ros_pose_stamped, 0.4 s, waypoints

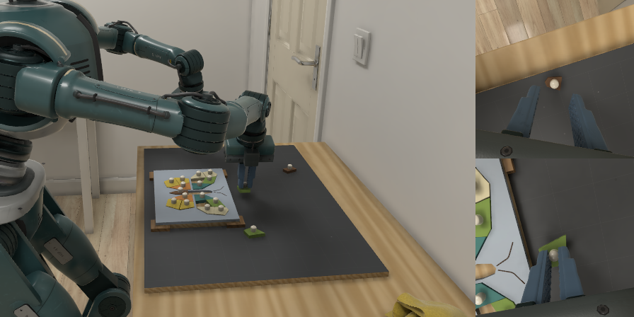R 483 20 51, -1 22 -98, 100 1 -1, 10. L 382 334 77, 8 18 -98, 87 -49 -1, 36. Base. Camera 281 -1110 571, 15 92 -37, 99 -14 4
right_pose: {position: {x: 0.4834, y: 0.0195, z: 0.0506}, orientation: {x: -0.698, y: -0.707, z: -0.075, w: 0.083}}
right_gripper: {position: 0.0104}
left_pose: {position: {x: 0.3824, y: 0.3338, z: 0.0768}, orientation: {x: -0.859, y: -0.503, z: -0.082, w: 0.056}}
left_gripper: {position: 0.0355}
base: {forward: 0.0000, left: 0.0000, turn_left: 0.000}

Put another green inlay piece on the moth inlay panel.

right_pose: {position: {x: 0.4540, y: 0.0011, z: 0.0789}, orientation: {x: -0.827, y: -0.551, z: -0.088, w: 0.068}}
right_gripper: {position: 0.0000}
left_pose: {position: {x: 0.3822, y: 0.3340, z: 0.0768}, orientation: {x: -0.859, y: -0.503, z: -0.082, w: 0.056}}
base: {forward: 0.0002, left: -0.0001, turn_left: 0.000}
